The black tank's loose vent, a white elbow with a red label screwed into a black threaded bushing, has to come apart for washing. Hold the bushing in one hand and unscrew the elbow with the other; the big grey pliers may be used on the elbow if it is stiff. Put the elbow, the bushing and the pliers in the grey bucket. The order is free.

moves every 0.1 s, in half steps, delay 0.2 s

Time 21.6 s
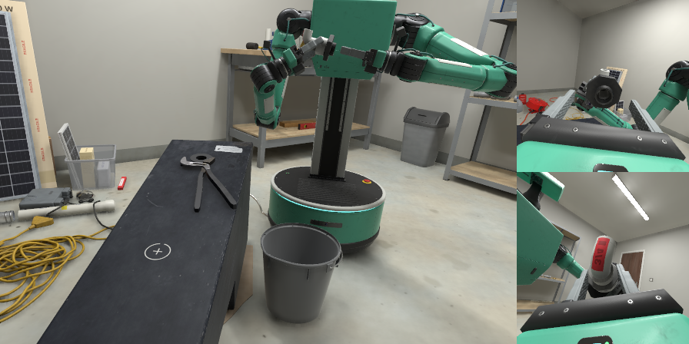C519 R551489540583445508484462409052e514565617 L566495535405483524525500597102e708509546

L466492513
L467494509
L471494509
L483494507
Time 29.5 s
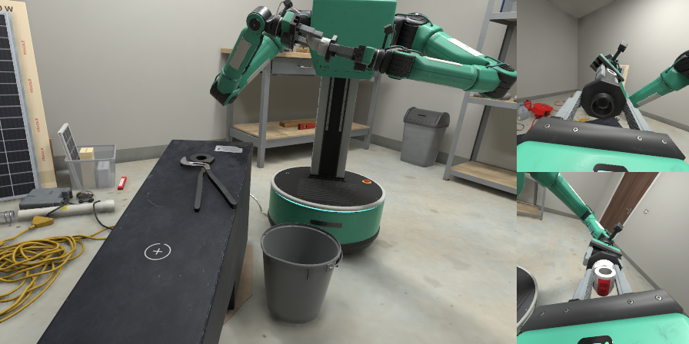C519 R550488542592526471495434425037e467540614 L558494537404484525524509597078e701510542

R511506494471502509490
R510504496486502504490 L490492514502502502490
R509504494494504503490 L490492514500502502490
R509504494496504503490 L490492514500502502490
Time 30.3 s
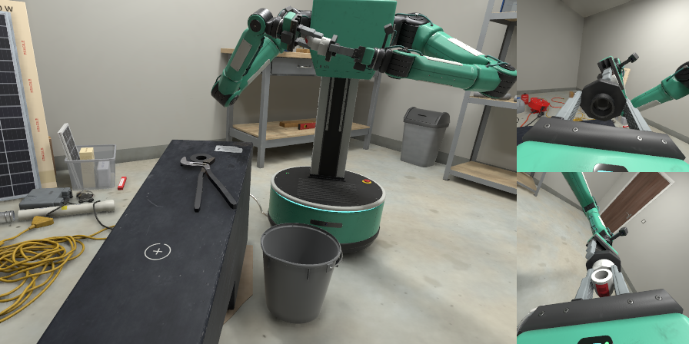C519 R550489542591525467501419442031e468541616 L558494537404484522523500597077e701509542

R500506498432492517500
R499506496432490517500
R497506496430490517500
R495504497429492515500
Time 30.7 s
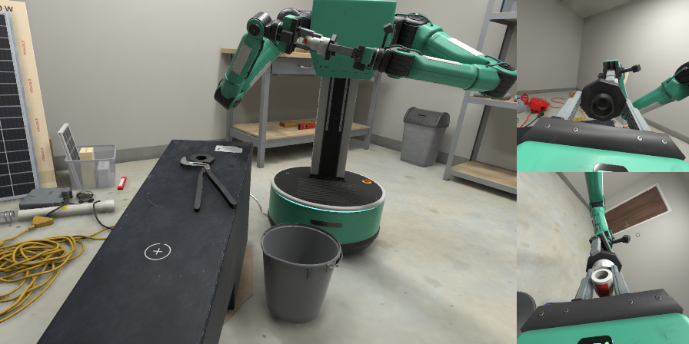C519 R550490542591521465513404476031e471545619 L557493537404484522523500597077e701509541

R497504494429492515500
R499502492429492515500
R499502492429492515500
R499500494433492514500e536524500
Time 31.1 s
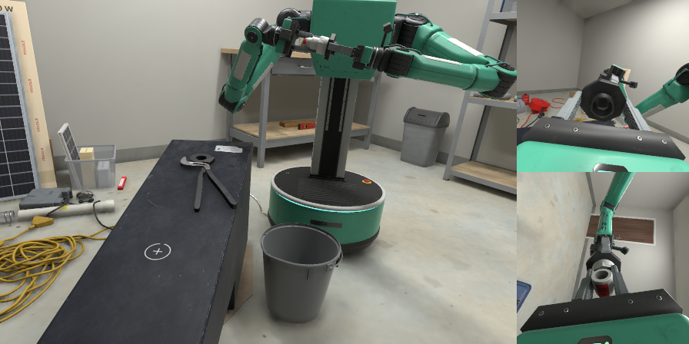C519 R549491543593515465524407526031e475549623 L557493537404483522522500598077e700509541

R501498494457496507500
hold
R501494496
hold
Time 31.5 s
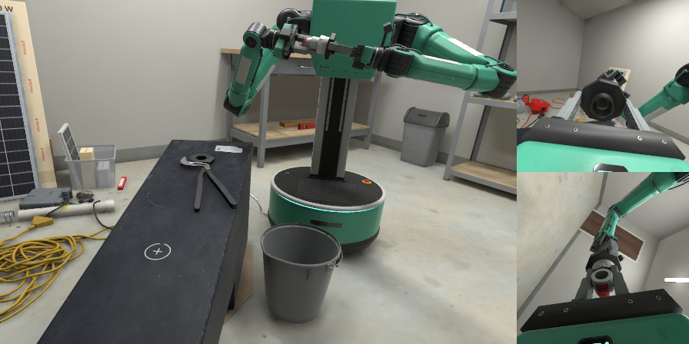C519 R548492542594511467529424558031e480553623 L557492537404483522522500598077e700510541

R501494496495504497540
R501494496495504497540
R502494498498502498540
R502498502500502498537
hold
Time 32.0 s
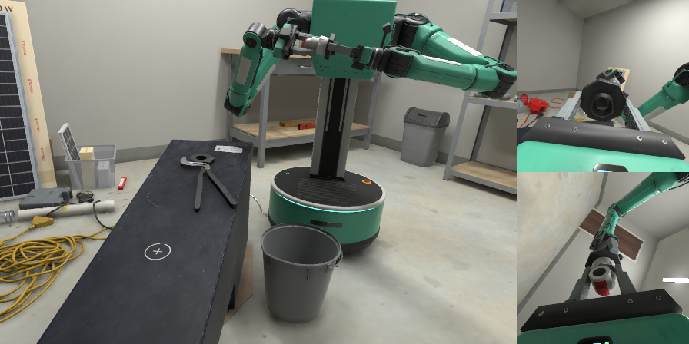C519 R548492542593510466530425559056e481553623 L556493538404483523523500597077e700510541

hold
hold
hold
R500498500506500499500
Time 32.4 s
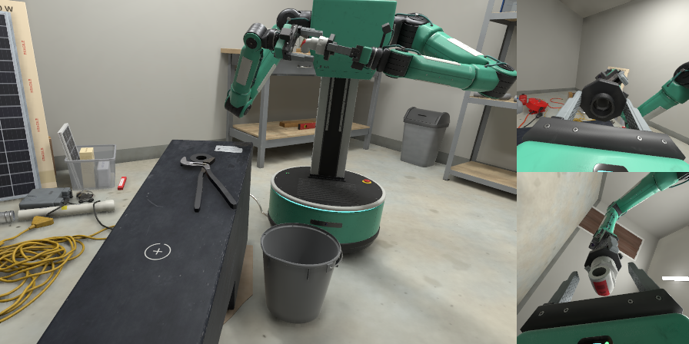C519 R548492542593509465529425559093e482554623 L556493538404483523524500597076e700510541

R502496498541502492500 L500498502496498501500
R502494498580504483500 L500498502492498501500
R502494498600506478500 L500498502490498504500
R499494496603508474500 L500500500488498504500e498502500
R501492496603508472500 L500500500488498504500
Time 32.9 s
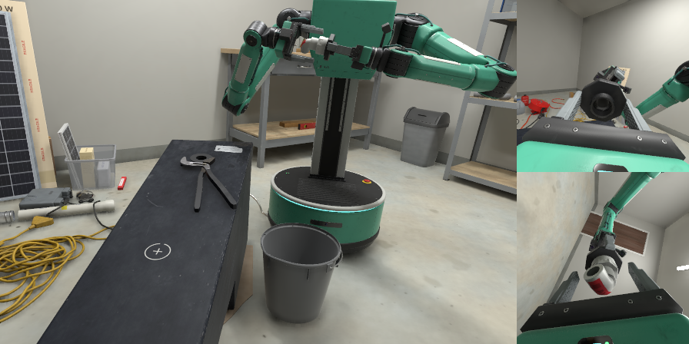C519 R549491541594513467525409534093e477550621 L556493538404484523523503597076e700510541

R502490498603508470500 L502498502490498504500
R502494500601510472500 L502498502490498504500
R500498500601514472500 L500498502488498502500
R500498502601518474500 L500498502488498502500
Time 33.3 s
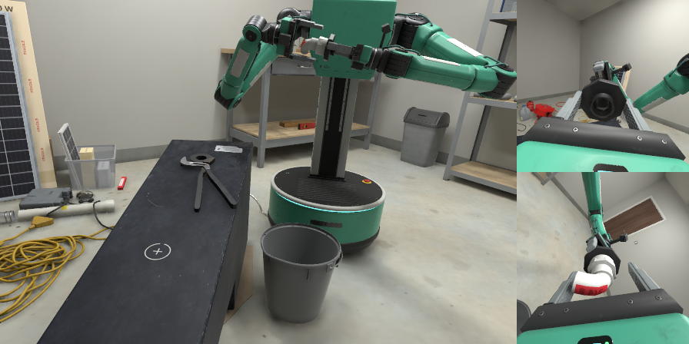C519 R549490540595516473505408461093e470544618 L556493538404483523521511597076e700510541

R501498504601518474500 L500498502490498504500
R501498504601516474500 L500498502490498504500
R500498502601516474500e475476506 L500498500490498504500
R500498500601518474500 L502498500488498504500
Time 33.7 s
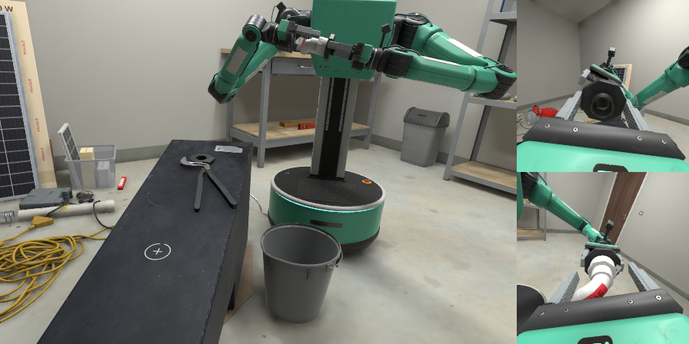C519 R549490540595516474483460410093e463538619 L556493538404483523519519596076e700511542

R502498502601518474500 L502498502488498504500
R503498504599518474500 L500498502490498504500
R500498502599516474500 L500498502490498504500
R500498502601516474500 L500498502490498502500
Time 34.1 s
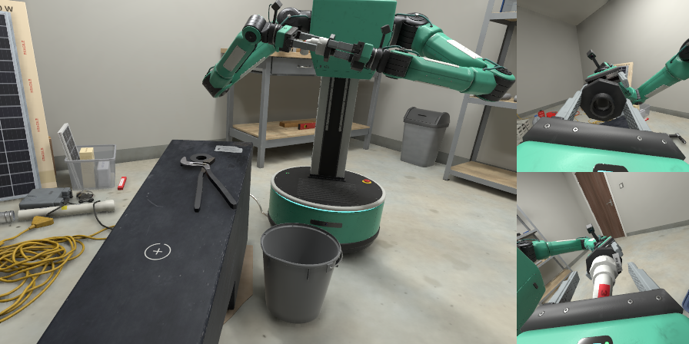C519 R549490540595516475471535411093e457532621 L556493538404483523517527595076e699513542

R502498502601518474500 L502498502488498502500
R502498502601518474500 L502496502488498504500
R500498502601516474500 L502496500490498504500
R500498502601516474500 L500498500490498504500
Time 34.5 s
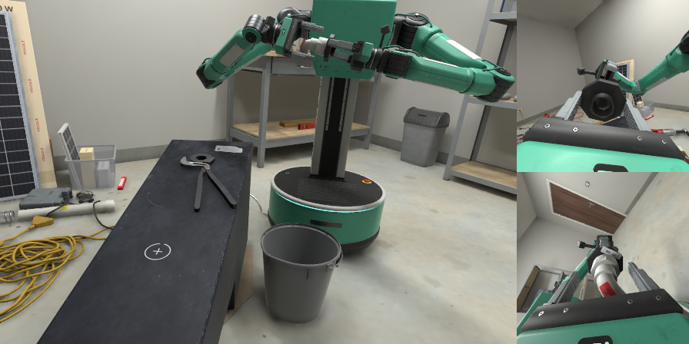C519 R549490540595516475475589463093e450523623 L556493538404483522516534593076e699513543

R500498502601516474500 L500498502490498504500
R502498502602516476500 L500498502490498504500
R502498502602516476500 L502498502488498504500
R506500501601518474500e485466496 L502498502488500504500
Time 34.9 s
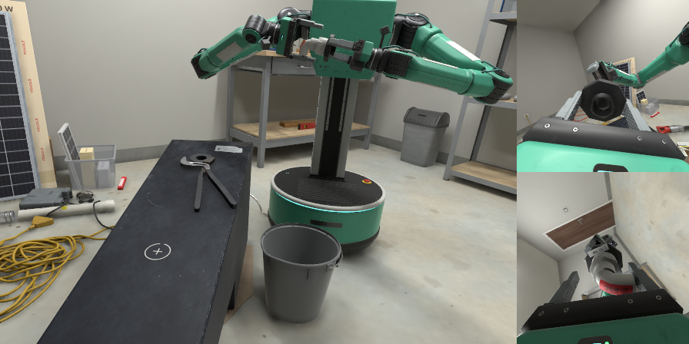C519 R548490540596515475495593536093e445514624 L556493537404482522513541590076e699515543

R510500500601518474500 L502498502490500502500
R512500500601516474500 L500498500494498501500
R510498500594514477460
R506500501558510485460
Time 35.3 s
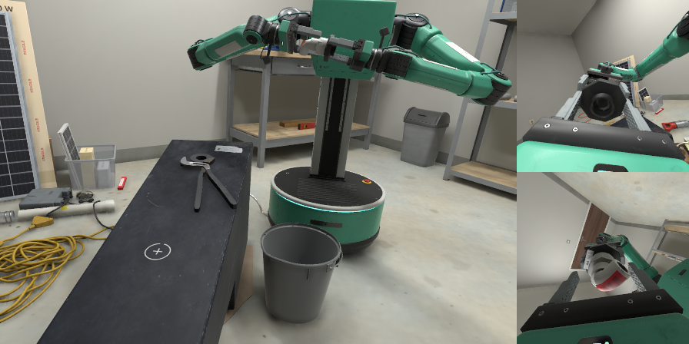C519 R550490539595515474517543589093e441506624 L556493538404483523512548587076e698516543

R502498502521504495460
R500498502504500499460
R503498504500498500490
R503498504498498500490
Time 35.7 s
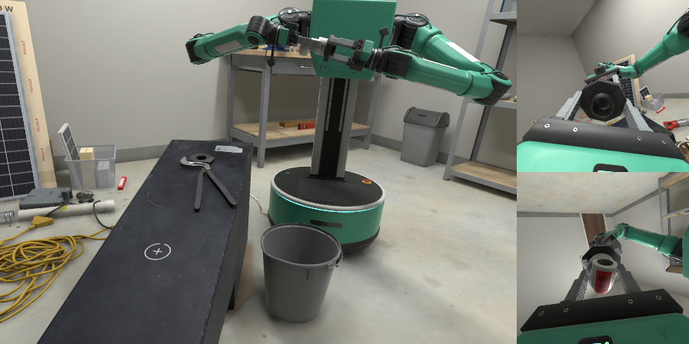C519 R550490539595515474527498596052e439501623 L556493538404483523512549586076e698516544

R503498504498498500490
hold
R503498506492498503500
R503498506457492513500
R503498504420486521500
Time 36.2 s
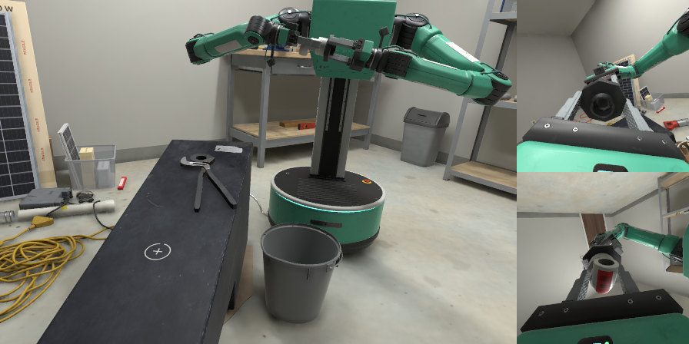C519 R550490539595515474526498596052e439501623 L556493538404483523512549586076e698516544

R503498504401482526500
R502498502397482526500e520548497 L502498500
R502498502397482526500
R502496502398484524500
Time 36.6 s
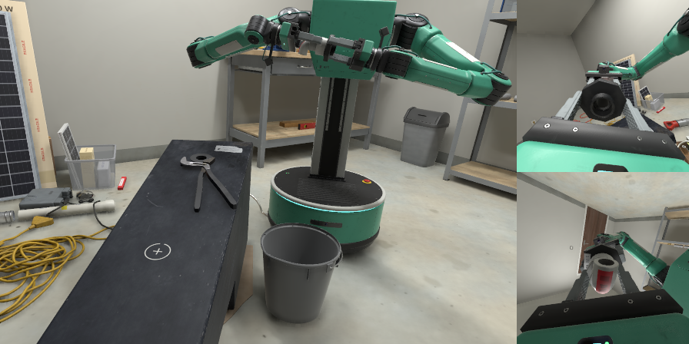C519 R550490539595516475516545588052e441505623 L556493537404483523511549586076e698516544

R502496502398484524500
R502496500397484524500
R502496500397484524500
R502494500396484522500e534554495
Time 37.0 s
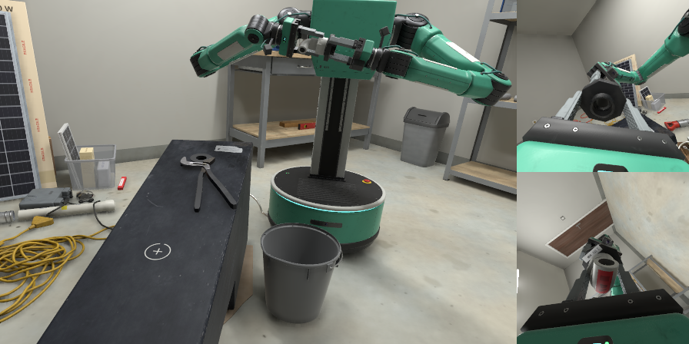C519 R551491539595517475493593535052e445514622 L556493537404482522511549586076e698516544

R502492500396482522500
R502492500396482522500
R502492500396482522500
R502490502398482522500
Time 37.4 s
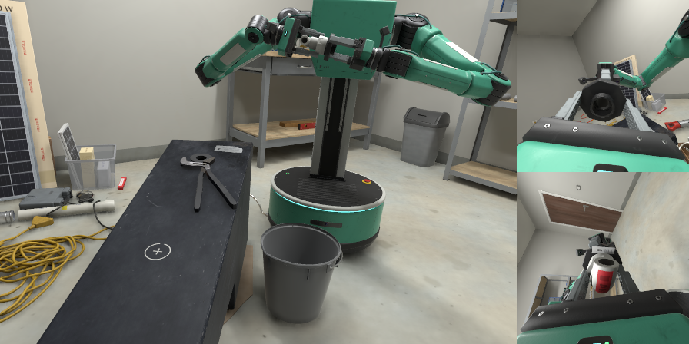C519 R550491539595518475474588461052e451523621 L556492537404482522510549586076e698516544

R502490502398482520500
R505490503396480522500
R505492503396480522500
R505492503398480524500
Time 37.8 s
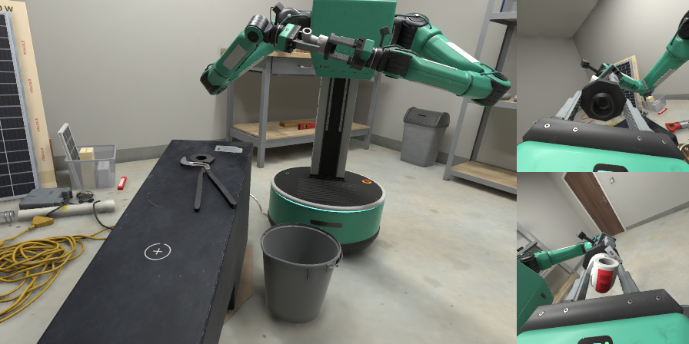C519 R550491539595517474469533411052e457531620 L556492537404481522510549586076e698517544

R503494504398480524500
R503494504397480524500e543536487
R505494503396480522500
R505494503398480522500
